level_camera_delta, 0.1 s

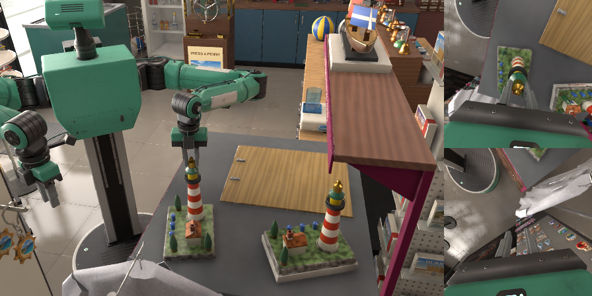R -458 618 749, 1 100 0, 80 -1 -61, 28. L -115 691 1018, 0 100 0, 100 0 -3, 24. Base. Camera 954, -1 53 85, 100 2 0

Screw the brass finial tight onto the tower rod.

R500500500 L500500500500531499476 B500500500
